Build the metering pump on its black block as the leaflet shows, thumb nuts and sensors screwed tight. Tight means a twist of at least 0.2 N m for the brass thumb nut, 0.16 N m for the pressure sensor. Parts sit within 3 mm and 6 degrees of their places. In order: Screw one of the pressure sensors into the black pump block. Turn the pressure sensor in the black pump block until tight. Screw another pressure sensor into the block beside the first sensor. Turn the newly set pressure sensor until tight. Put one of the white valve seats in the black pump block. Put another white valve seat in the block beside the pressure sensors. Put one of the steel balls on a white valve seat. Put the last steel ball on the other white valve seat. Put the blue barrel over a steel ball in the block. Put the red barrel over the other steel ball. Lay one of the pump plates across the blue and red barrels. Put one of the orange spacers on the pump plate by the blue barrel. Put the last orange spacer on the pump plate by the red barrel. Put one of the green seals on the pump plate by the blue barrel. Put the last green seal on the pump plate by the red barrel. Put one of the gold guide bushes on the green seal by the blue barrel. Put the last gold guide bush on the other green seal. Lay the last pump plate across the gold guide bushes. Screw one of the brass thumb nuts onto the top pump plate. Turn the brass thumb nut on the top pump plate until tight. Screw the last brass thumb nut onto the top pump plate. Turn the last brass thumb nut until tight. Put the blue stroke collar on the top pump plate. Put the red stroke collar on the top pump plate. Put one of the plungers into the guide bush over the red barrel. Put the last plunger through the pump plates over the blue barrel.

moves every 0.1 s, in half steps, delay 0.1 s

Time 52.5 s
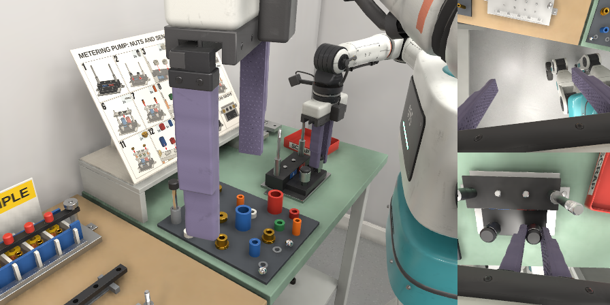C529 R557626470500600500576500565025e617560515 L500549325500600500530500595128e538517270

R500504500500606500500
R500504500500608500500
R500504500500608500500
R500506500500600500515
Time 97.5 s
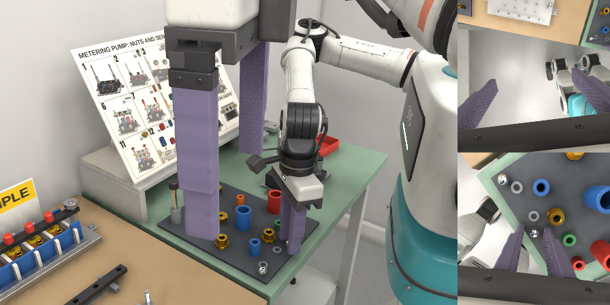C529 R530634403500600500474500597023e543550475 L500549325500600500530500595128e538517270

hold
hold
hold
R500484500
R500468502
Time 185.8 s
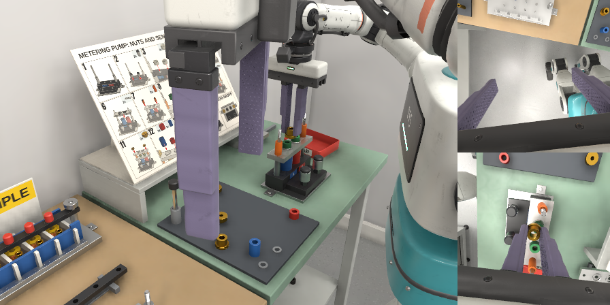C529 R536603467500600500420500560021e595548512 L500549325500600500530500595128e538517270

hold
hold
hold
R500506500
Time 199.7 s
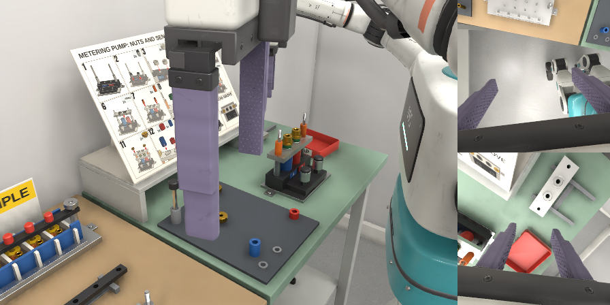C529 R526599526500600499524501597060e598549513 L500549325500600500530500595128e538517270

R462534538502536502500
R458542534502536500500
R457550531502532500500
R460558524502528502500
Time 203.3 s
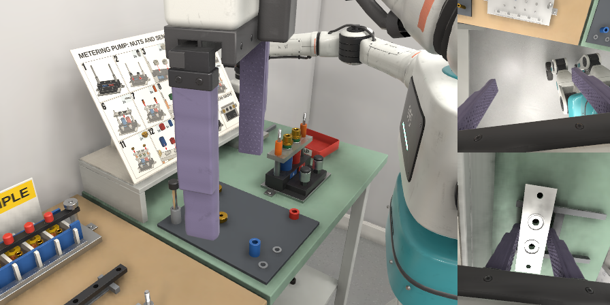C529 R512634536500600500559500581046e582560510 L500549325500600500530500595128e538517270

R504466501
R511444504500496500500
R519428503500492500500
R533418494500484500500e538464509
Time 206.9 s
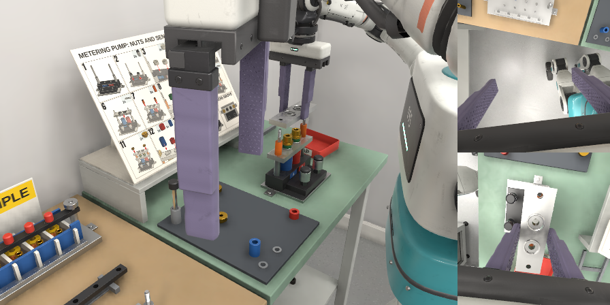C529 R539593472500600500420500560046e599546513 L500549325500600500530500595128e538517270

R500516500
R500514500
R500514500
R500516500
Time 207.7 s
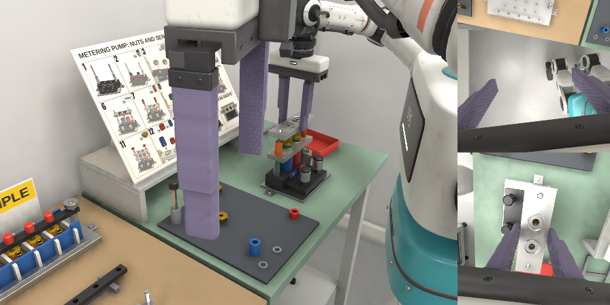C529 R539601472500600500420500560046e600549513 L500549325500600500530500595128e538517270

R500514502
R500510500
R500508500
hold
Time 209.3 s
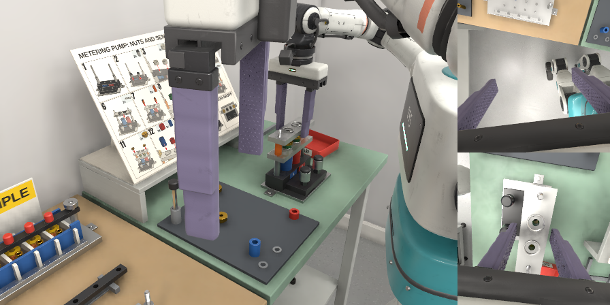C529 R539603472500600500420500560058e600549513 L500549325500600500530500595128e538517270

R489454486500492500500e480472492
R476452470500486498485
R456462449500478498500
R442476432500470500500
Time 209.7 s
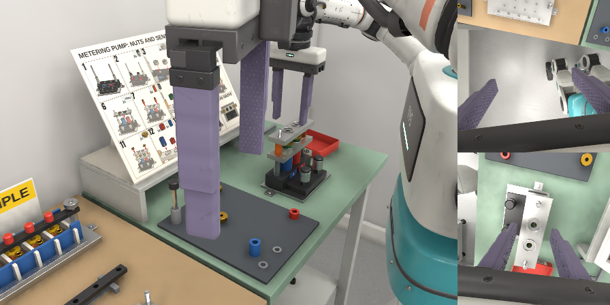C529 R533593465500600500414500551052e590543510 L500549325500600500530500595128e538517270

R437488426500466500500
R437498424498466500500
R437508424498466502500e424484451
R437516426500466502500
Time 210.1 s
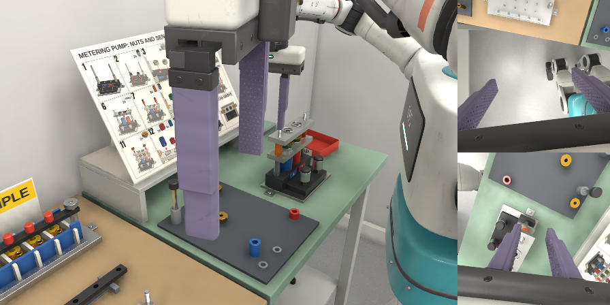C529 R519593449501600500404501527043e571538501 L500549325500600500530500595128e538517270

R435524427500466502500
R438534428498466502500
R440546432498468502500
R446558439498472502500
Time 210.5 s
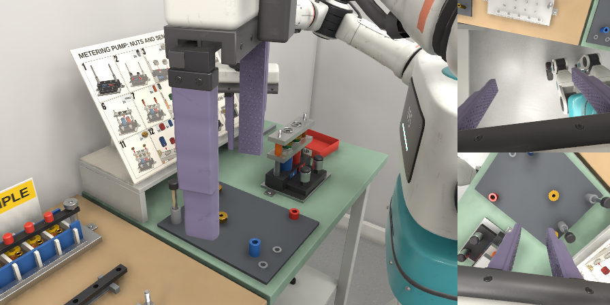C529 R505600433501600500400501501043e555540488 L500549325500600500530500595128e538517270

R456566449500476502500
R466570462500482502500
R477566476498488502500
R488558488498494502500e491522494
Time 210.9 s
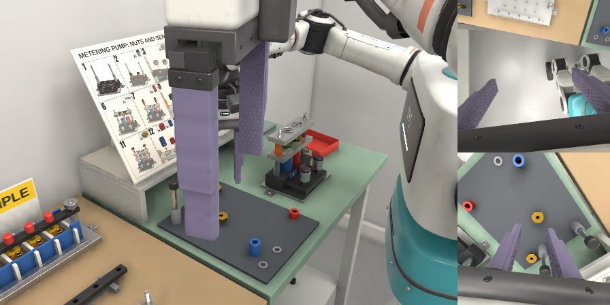C529 R497615424501600500401501486043e546548480 L500549325500600500530500595128e538517270

R495542497
R500528498
R500514500
hold
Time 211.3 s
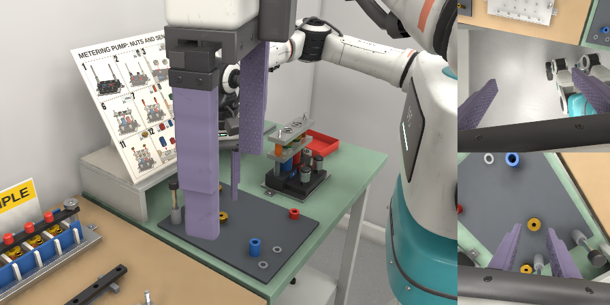C529 R496621424500600500401500486043e546550480 L500549325500600500530500595128e538517270

hold
R500510500
R500522500
R500532500
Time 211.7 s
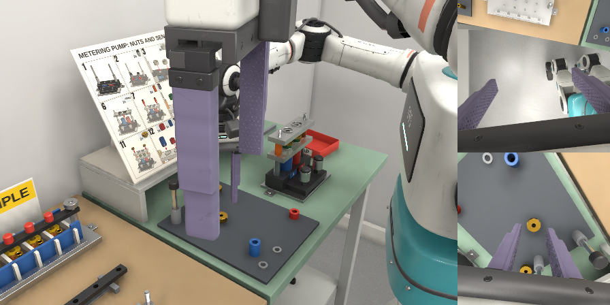C529 R496624424500600500401500486043e546551480 L500549325500600500530500595128e538517270

R500534500
R500530500
R500526500
R498522500
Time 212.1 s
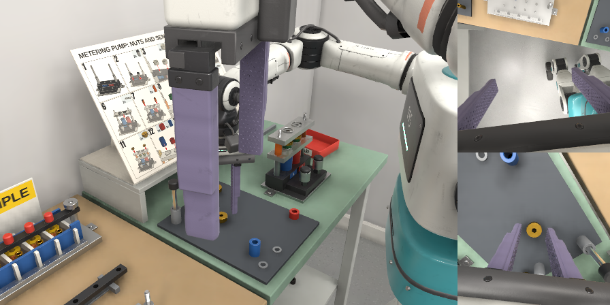C529 R496631424500600500401500486043e545555480 L500549325500600500530500595128e538517270

R500516500
R500512500
R500508500
R500504500
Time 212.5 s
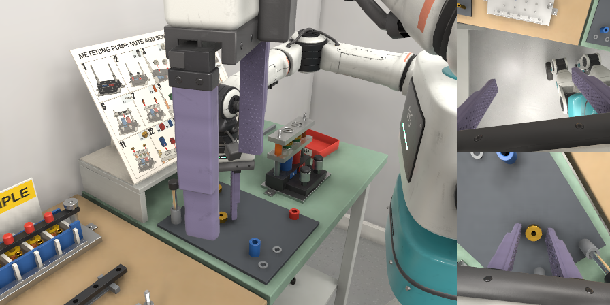C529 R496634424500600500401500486043e545556480 L500549325500600500530500595128e538517270

hold
R500500500500498500460
R500500500500498500460
R500500500500500500460
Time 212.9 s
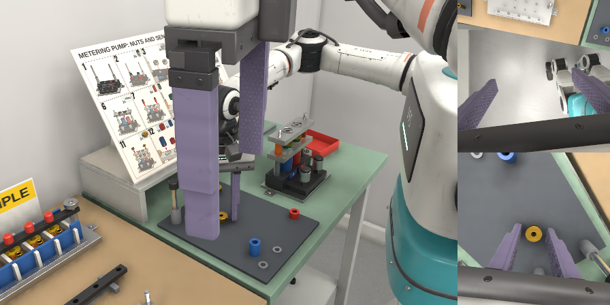C529 R496634424500600500401500485032e545557480 L500549325500600500530500595128e538517270

R500500500500500500468
hold
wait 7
R500484502
R503468504
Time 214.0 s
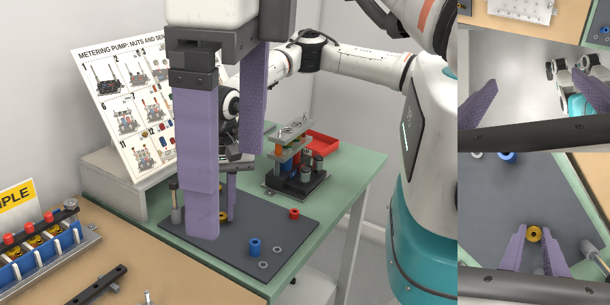C529 R496633424500600500401500485026e545556480 L500549325500600500530500595128e538517270

R507450507500496500500
R513436514500492500500
R521426526500486500500
R533422534500482498500
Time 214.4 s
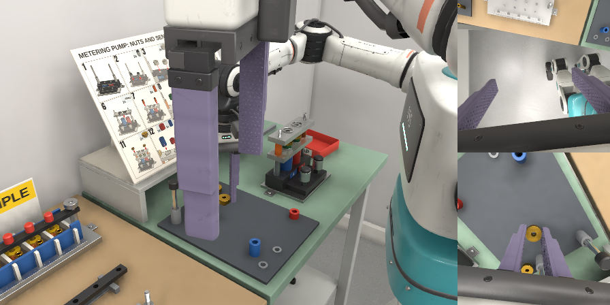C529 R498621426499600500402499480026e547552482 L500549325500600500530500595128e538517270

R541424543500478498500
R544428549502474498500
R549434554502472498500e551468541
R552440557500470498500e555478544
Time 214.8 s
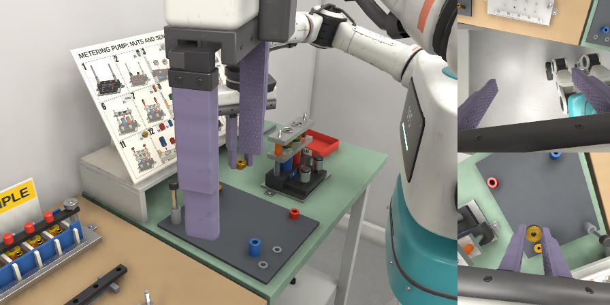C529 R507605436500600500407499463026e556545491 L500549325500600500530500595128e538517270

R554446559500468498500e557488544
R554452561502468498500
R552462557502470500500
R549472554500470500500
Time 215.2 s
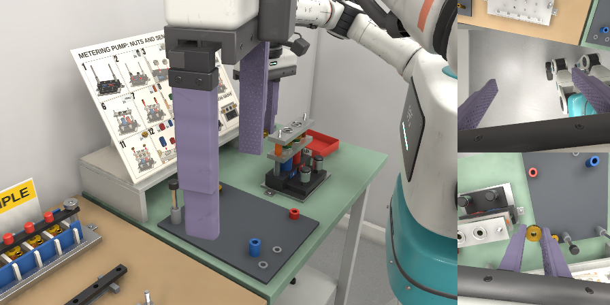C529 R521592450499600500420499440026e573541503 L500549325500600500530500595128e538517270

R542482547500476498500
R533490536502482498500
R521502525502486498500
R513508514502492498500
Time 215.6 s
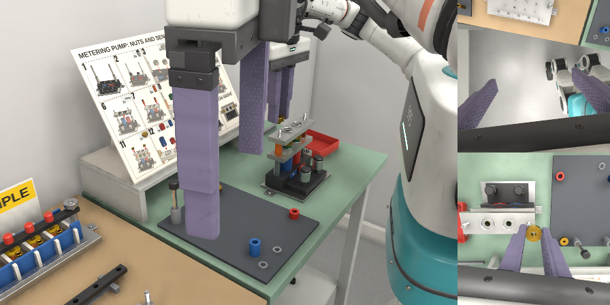C529 R529590458500600500431500428026e582543508 L500549325500600500530500595128e538517270

R505508507
R500504502500500500500
hold
hold
R500506500
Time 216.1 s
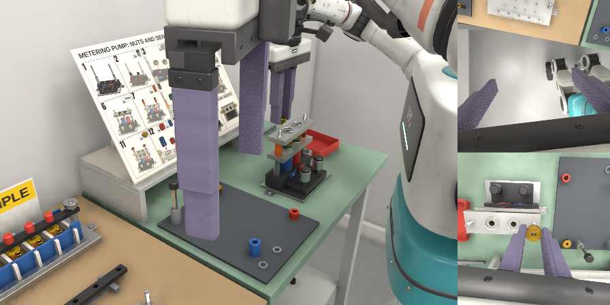C529 R529591459500600500432500427026e582544508 L500549325500600500530500595128e538517270

R502512500
R502516500
R500516500
R500516500
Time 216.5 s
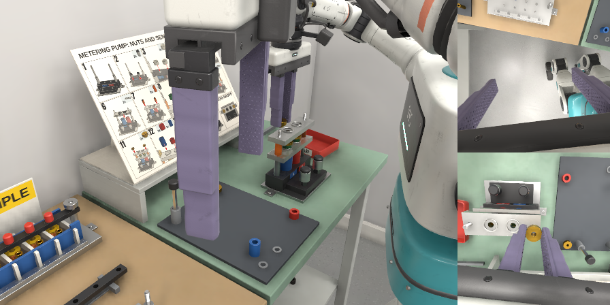C529 R530594459500600500432500427026e583546509 L500549325500600500530500595128e538517270

R500518500
R500518500
R500516500
R500510500
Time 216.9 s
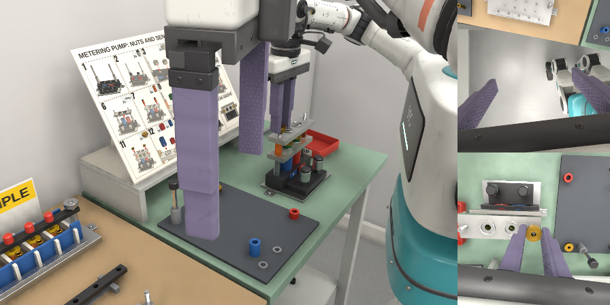C529 R530598459500600500432500427026e583547509 L500549325500600500530500595128e538517270

R500508500
hold
hold
hold
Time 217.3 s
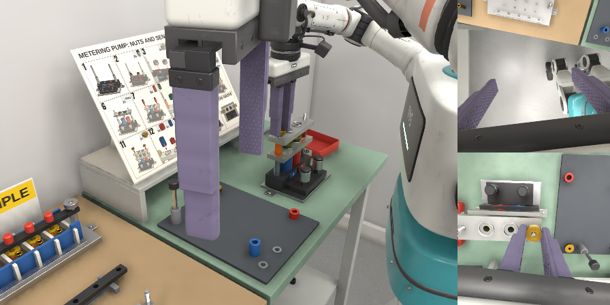C529 R530599459500600500432500427026e583548509 L500549325500600500530500595128e538517270

R500504500500544500500e504492499
R500504500500588500500
R500504500500604500500
R500504500500606500500e504490499
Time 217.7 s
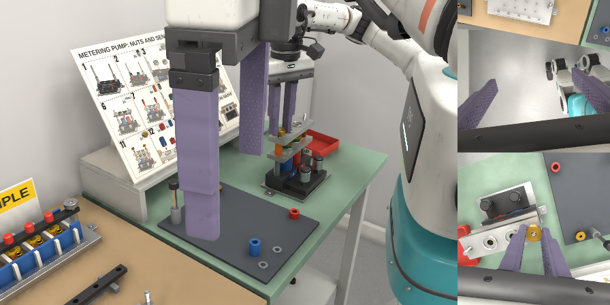C529 R529599459500600500404500472026e584546509 L500549325500600500530500595128e538517270

R500504500500606500500
R500504500500606500500
R500504500500606500500e506490501
R500504500500606500500
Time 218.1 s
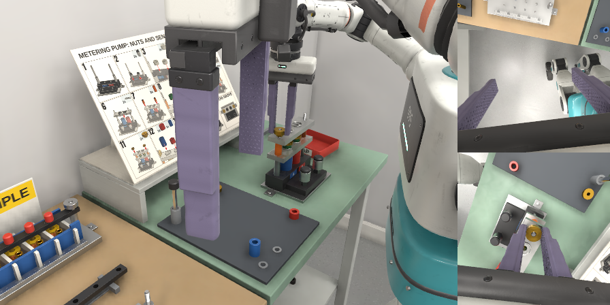C529 R529599459500600500413500550026e585544509 L500549325500600500530500595128e538517270

R500504500500606500500
R500504500500606500500e506490499
R500504500500606500500
R502504500500606500500
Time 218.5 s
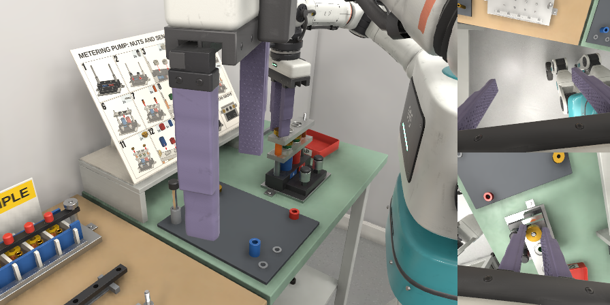C529 R529599459500600500476500597026e586541508 L500549325500600500530500595128e538517270

R502504500500606500500
R502504500500606500500e504486497
R502504500500606500500
R502504500500606498500
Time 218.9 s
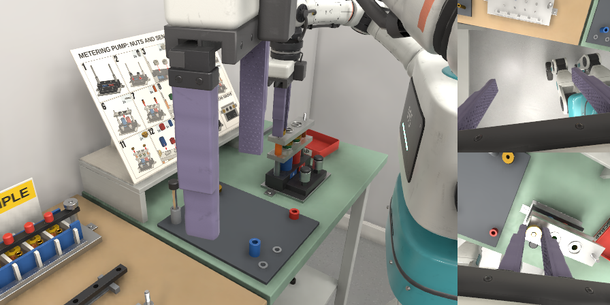C529 R529599459499600500545500589026e586540508 L500549325500600500530500595128e538517270

R502504500500606498500e504488497
R502504500500606500500
R502504498500606500500
R500504498500604500500
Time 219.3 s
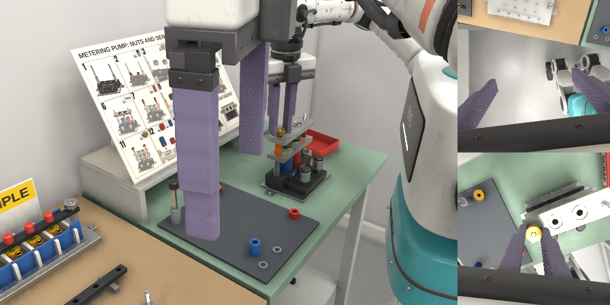C529 R529599459500600500598500519026e587537507 L500549325500600500530500595128e538517270

R500504498500604500500e503484495
R500504498498598500514
R500504498498562500512
hold
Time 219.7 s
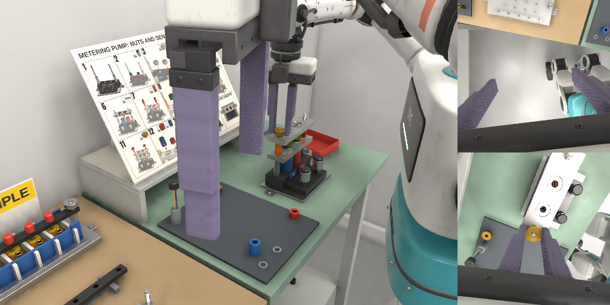C529 R530599459500600500591500458026e588535507 L500549325500600500530500595128e538517270

R500504498500504500500
R500502500
hold
R500500500500492500500
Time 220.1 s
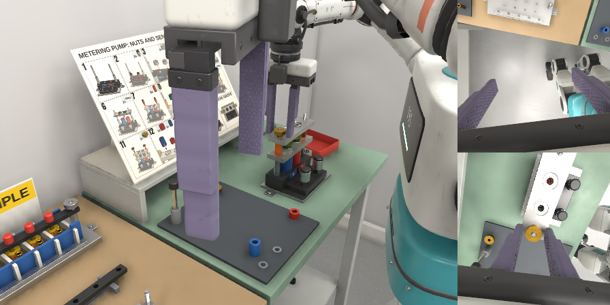C529 R529599459500600500589500454038e588534507 L500549325500600500530500595128e538517270

R500500500500454500500
R500500500500414500500
R500500500500398500500e498508502
R500500500500394500500
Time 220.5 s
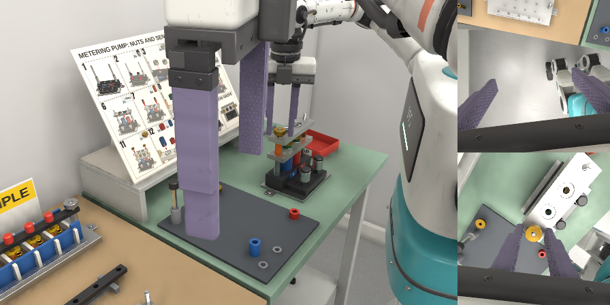C529 R529599459500600500600500507038e587536507 L500549325500600500530500595128e538517270

R500498500500394500500
R500500500500394500500
R500500500500394500500e496510503
R500500500500394500500
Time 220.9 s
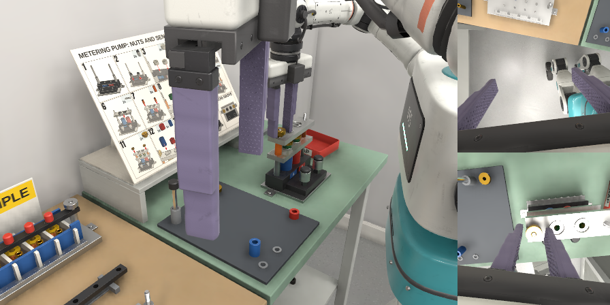C529 R530599459500600500571500571038e586539508 L500549325500600500530500595128e538517270

R500500500500394500500
R500500500500394500500e498508502
R500500500500394500500
R500500500500394500500
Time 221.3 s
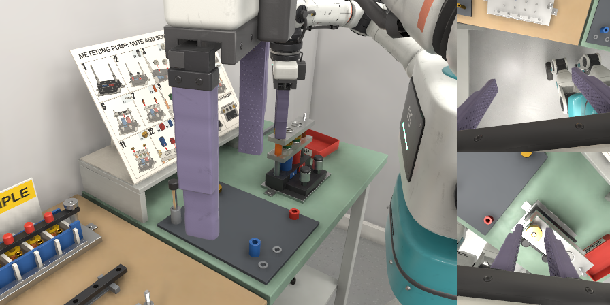C529 R530599459500600500486500599038e585541508 L500549325500600500530500595128e538517270

R500500500500394500500
R500500500500394500500e500506502
R500500500500394500500
R500498500500394500500
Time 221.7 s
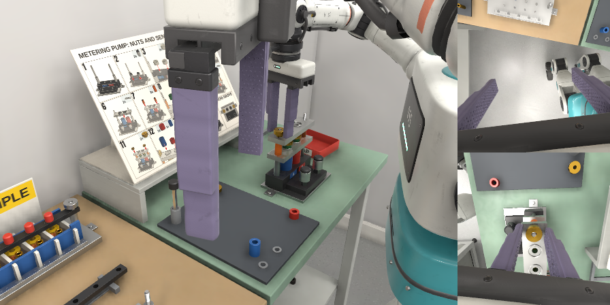C529 R530599459500600500418500558038e585543509 L500549325500600500530500595128e538517270

R500500500500394500500
R500500500500396500500e498506500
R500500500500396500500
R500500500500394498500
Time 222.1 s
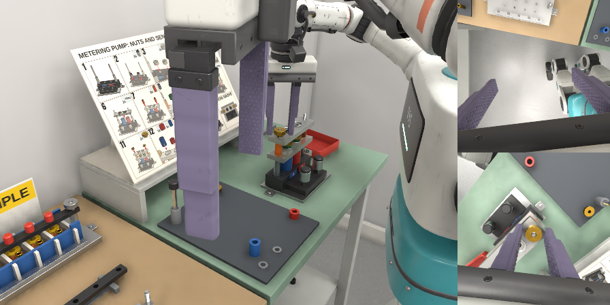C529 R529599459499600500402499481038e584546509 L500549325500600500530500595128e538517270

R500500500500394498500e496506501
R500500500500394500500
R500500500500394500500
R500500502500394500500
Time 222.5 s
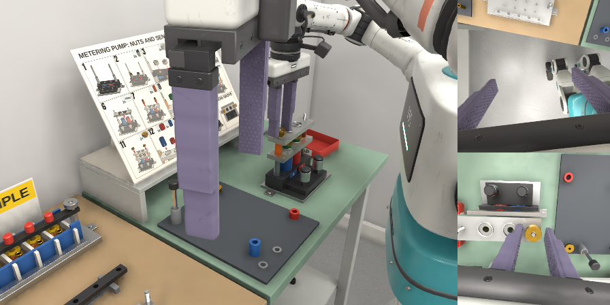C529 R530599459500600500447500415038e583548509 L500549325500600500530500595128e538517270

R500500500500394500500e498506500
R500500500500394500500
R500498500500394500500
R500500500500402500500
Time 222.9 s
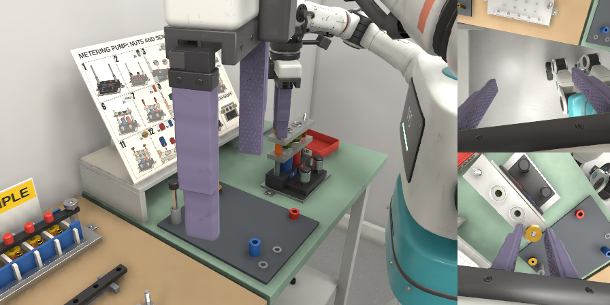C529 R530599459500600500526500403038e582550509 L500549325500600500530500595128e538517270

R500500500500440502500
R500500500500480500500
hold
R500500500500500500463
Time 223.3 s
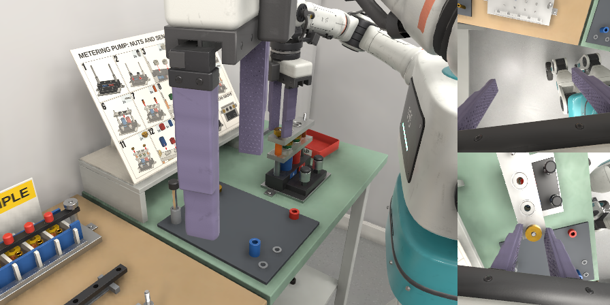C529 R530599459500600500551500414038e582551509 L500549325500600500530500595128e538517270

hold
R500500500
hold
hold
hold
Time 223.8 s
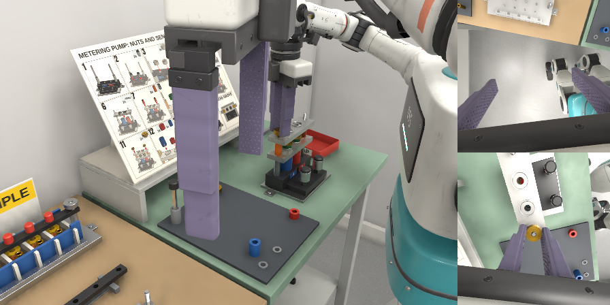C529 R529599459500600500551500414026e582551509 L500549325500600500530500595128e538517270

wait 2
R500500500500546500500e504488499
R500500500500590500500
R500500500500604500500
R500500500500606500500
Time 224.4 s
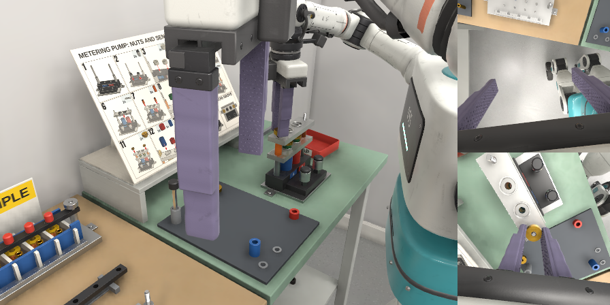C529 R529599459500600500509500400026e583549509 L500549325500600500530500595128e538517270

R500500500500606500500e504488499
R500500500500606500500
R500500500500606500500
R500500500500606500500
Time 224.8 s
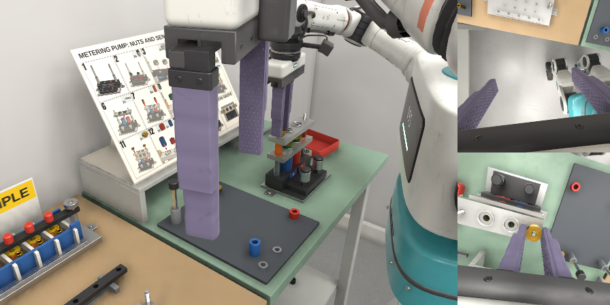C529 R529599459500600500434500425026e584547509 L500549325500600500530500595128e538517270

R500500500500606500500e504488499
R500500500500606500500
R500500500500606500500
R500500500500606500500e506490501
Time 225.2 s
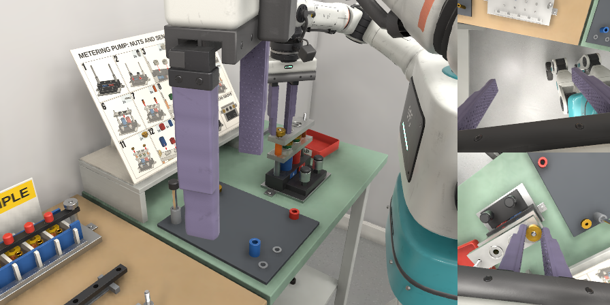C529 R529599459500600500400500497026e584545509 L500549325500600500530500595128e538517270

R500500500500606500500
R500500500500606500500
R500500500500606500500e506486499
R500500500500606500500
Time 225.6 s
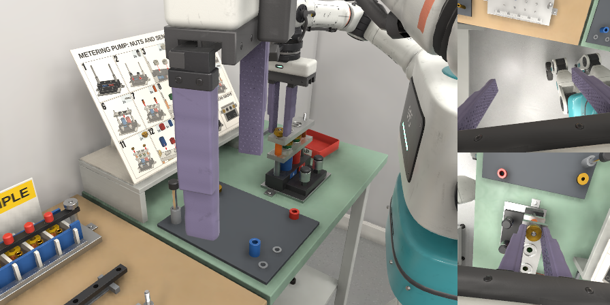C529 R529599459500600500430500571026e585543509 L500549325500600500530500595128e538517270

R500500500500606500500
R500500500500606500500
R500500500500606500500e506484497
R500500500500604500500
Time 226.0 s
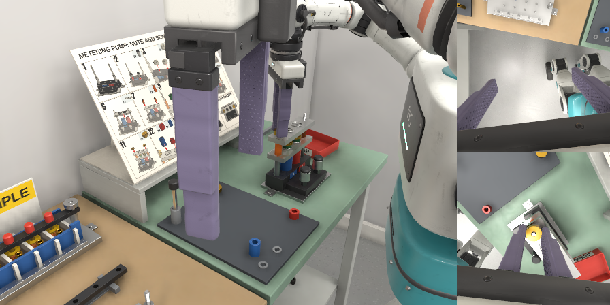C529 R529599459500600500504500600026e586540508 L500549325500600500530500595128e538517270

R500500500500604500500
R500500500500606500500
R500500500500606500500
R500500500500606500500e506484497
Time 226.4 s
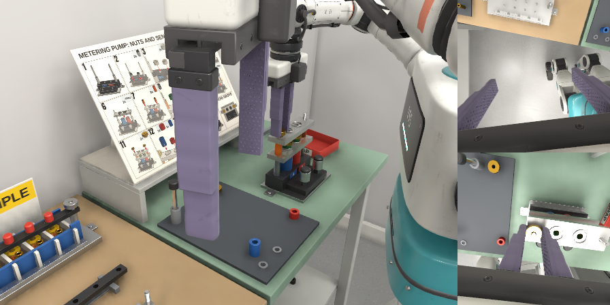C529 R529599459500600500575500566026e586538508 L500549325500600500530500595128e538517270

R500500500500606500500
R500500500500606500500
R500500500500606500500
R500500500500598500515e505484495
